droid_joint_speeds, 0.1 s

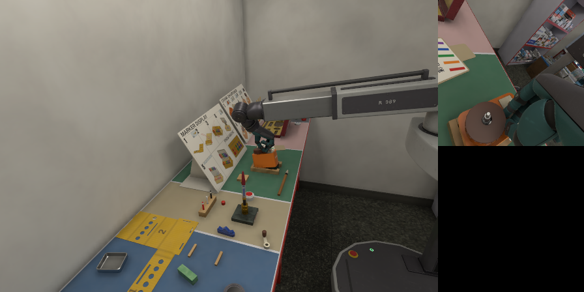R joints 2 83 223 -19 -113 147, 658 -91 900, 2 0 -100, -88 -47 -2, 0, tips 12 44 118, 23 58 122, 6 53 120, -8 29 65, -17 31 57. Torso joints 691. Base. Camera 506 902 1413, 32 -84 -43, -95 -31 -9

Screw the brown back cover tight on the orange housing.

[0.01, -0.02, 0.004, -0.01, 0.07, -0.09, 0.64, -0.009, -0.183, 0.023, 0.005, 0.120, 0.011, 0.000, 0.142, 0.015, -0.001, 0.010, 0.037, -0.001, 0.005, 0.046, -0.001, 0.000, 0.000, 0.00]
